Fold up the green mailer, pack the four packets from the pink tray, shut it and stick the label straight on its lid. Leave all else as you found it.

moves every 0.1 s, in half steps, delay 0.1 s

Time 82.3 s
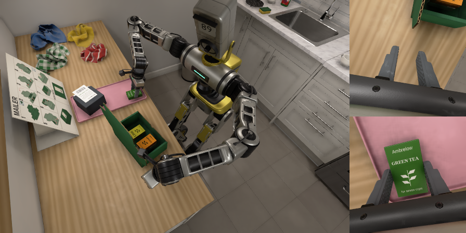C556 R454712435478597490457500590051e453649510 L492676304476593528575500566030e568640320

R500484498e500490502
R500458494500498500496e502478498
R498436474500496500508e492468479
R496424442500494500500e480452443
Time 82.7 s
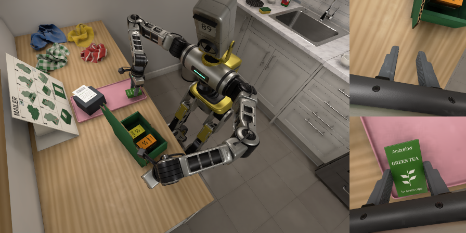C556 R454707433478597490456500590051e453647510 L492676304476593528575500566030e568640320

R495430410500490500500
R496450390500486500500
R499470380500484500500
R505480377498484500500
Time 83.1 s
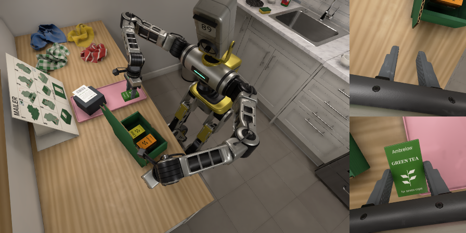C556 R453693413479597488449499586051e448636493 L492676304476593528575500566030e568640320

R515486377498484500500
R527490378498486500500e507480381
R535496379498486500500e517486380
R541504383498484500500e523496386
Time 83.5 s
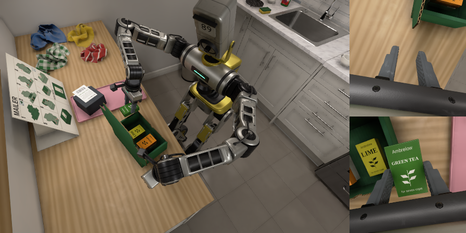C556 R457690386481597486439500580051e447630466 L492676304476593528575500566030e568640320

R537532405500486500500
R525570438498492500500
R512584469498496500500
R503568490
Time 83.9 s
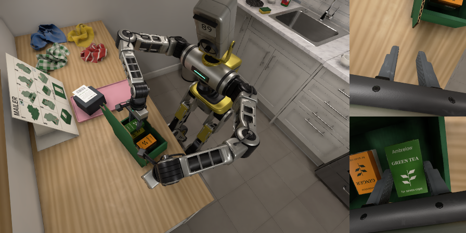C556 R464700368482597484433500574051e451633445 L492676304476593528575500566030e568640320

R500540498
R498516502
hold
hold
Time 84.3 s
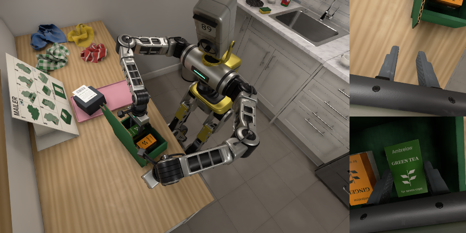C556 R465707368483597484433500574051e451638443 L492676304476593528575500566030e568640320

hold
R500500500500500502514
hold
hold
hold
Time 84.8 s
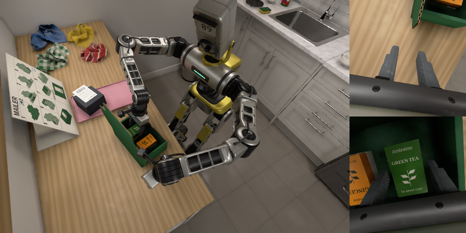C556 R464707368482597484433500574065e451638443 L492676304476593528575500566030e568640320

R498486500
R498458500
R487434515498486500500
R467426539496460500500
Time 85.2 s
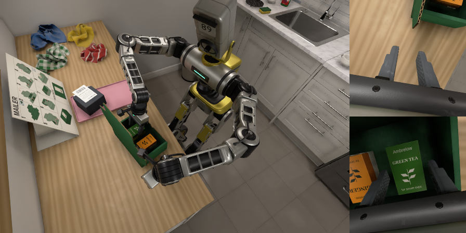C556 R464703368482597484433500574065e451636444 L492676304476593528575500566030e568640320

R449436564494436498500
R436454577494422498500
R431466575492416501500
R431470563492414501500
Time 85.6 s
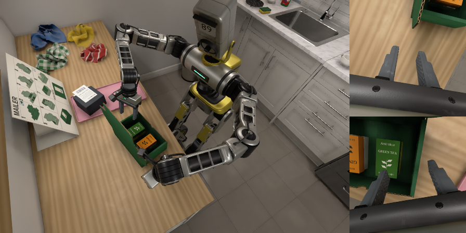C556 R454690380491596474408503540065e445635465 L492676304476593528575500566030e568640320

R427468540492414501500 L496500504
R421466510492414503500 L489500515
R425468484492420503500 L482500523
R437472463494430502500 L478500530500498500500
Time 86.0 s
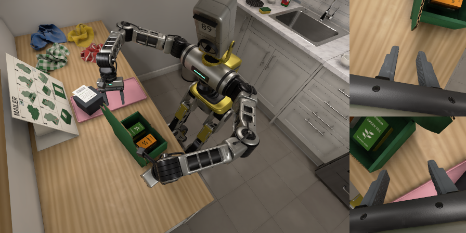C556 R438682389510594468403503477065e444641477 L491676305476593528575500566030e568640320

R448472452494438502500 L476500532
R468480452496454502500 L480500530500498500500e492492505
R497490458498474502500 L484500525500498500500e494492504
R512496471 L489500517e496496502
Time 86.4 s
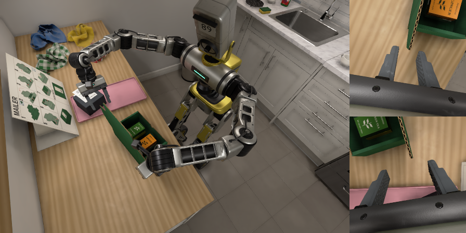C556 R427677380524593472423501436065e445641459 L486676312475593528575500567030e566639321

R509498485498498500500
hold
hold
hold
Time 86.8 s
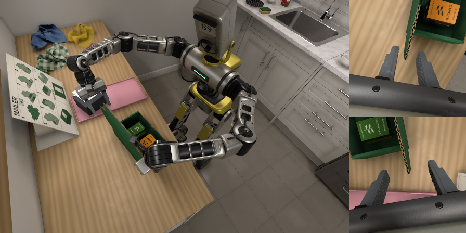C556 R428676376525593472426500433065e446641455 L484676314475593527574500567030e566638321

R500500500500500500460 L500500498500500500470
R500500500500500500460 L500500498
R502500500502500500460
R502500500502500500474
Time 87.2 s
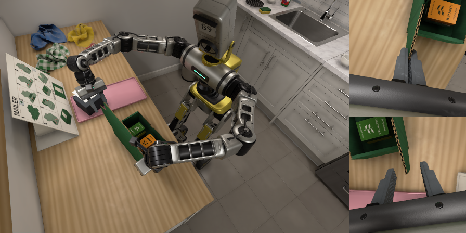C556 R428676376525592472426500433026e446641455 L484676314475593527574500567002e565638321

hold
R500500500498504502500 L502500500500498500500
R502500502498514502500 L504500502500486502500
R506500504496528502500 L504500506498472504500
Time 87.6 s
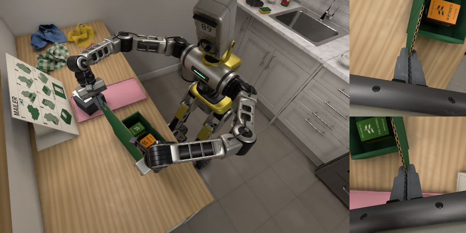C556 R429676376525593472425500434002e446641455 L484676314475593527574500567002e566638321

R515502507494544504500 L509502513496456506500
R521502510492558505500 L512502521497440508500
R531504510490570505500 L512504531497430510500
R537506505488578505500 L509506535497424512500
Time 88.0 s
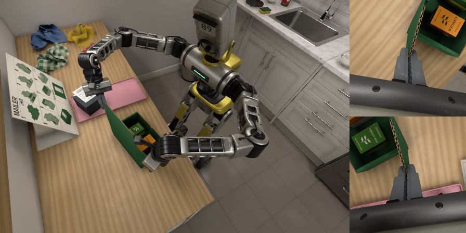C556 R432676378512592463409495460002e444640466 L487676317464592515549505587002e577637318

R540510501484578505500e507474540 L505510540497422514500
R540510495484578503500e507474516 L499510540497422516500e513470509
R537512489482576501500e505478490 L493512539499424518500e489468511
R533512483482572501500 L487512535501428518500e469470512
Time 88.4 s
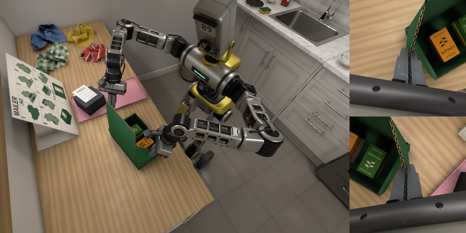C556 R440678378484587454402491518002e445636476 L488678325453587488492509599002e585633319

R531512480482568501500 L482512531502432520500
R526512478480564502500 L480514530502438520500
R523514482478552504500 L484516525500448522500
R521518490477538508500 L494518523494462525500
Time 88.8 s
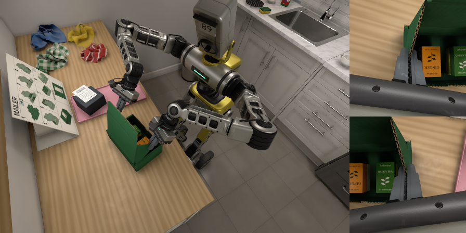C556 R447680375459580457424497565002e446632467 L485680332453580464444503582002e576627322

R518524503477520516500 L503526518486480525500
R515530509478508524500 L511530515480492526500
R513532511478502526500 L513532511478498526500e486518497
R511532509478500526500 L511534509478500526500e478522500
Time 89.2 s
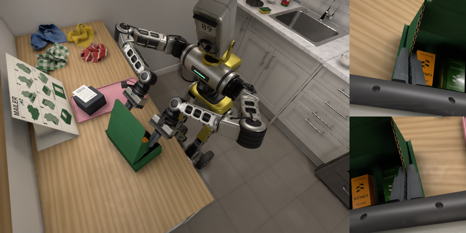C556 R451685375442566451437502577002e446635462 L485685336446566448430498571002e570629322

R509530507480500524500 L509530507480500524500
R506526506483500519500e498524480 L506528506481500519500
R502520504489498517500 L504522504485502513500
R500514504493496513500 L504516502488504507500
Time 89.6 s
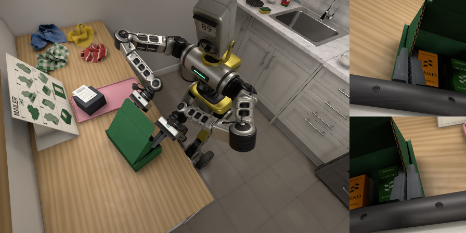C556 R453692377432545442436503577002e445641459 L487691338435545439430497572002e565635322

R500506502498498506500 L502508500494502502500
hold
L500502500
hold
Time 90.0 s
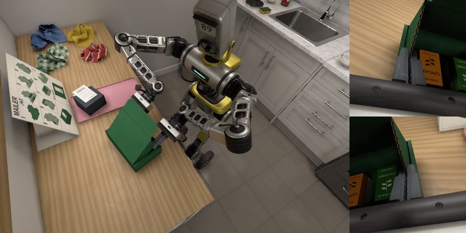C556 R453694377431539439435502576002e444644458 L488693338432539437431498573002e564637322

L502500502502500498540
L517490517511500487540
L538478525522504472540
L558466492517512459511
L567462455508522449500e632446494
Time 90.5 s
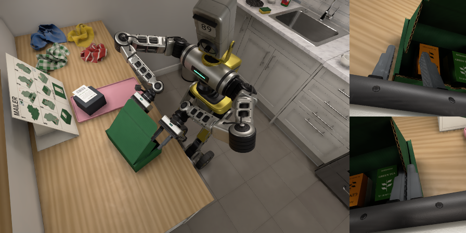C556 R453693377431539439434502575002e445643458 L492691341436550442432499573042e568633321

L556452444498534446500e627448506
L536440447490544449500e598454519
L513426463482552451500e558458524
L495414480478558451500e518458525
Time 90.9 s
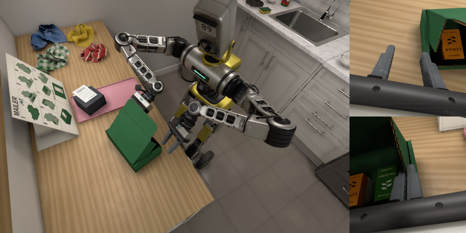C556 R453693377431540439434502576002e445643458 L504681330448573455455522587043e594623322

L476408500476564450500e482454525
L465410513476566450500e454452528
L449432536479562457500e428456530
L429464564483552467500e406464535
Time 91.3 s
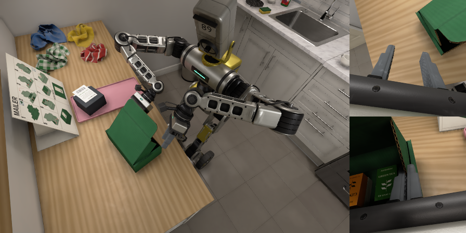C556 R453693377431539439434502576002e445643458 L499661329458583463509544589043e592613328

L416486579488544475500e393472542
L412494585488538479500
L416498583491536481500
L420502580491534483500
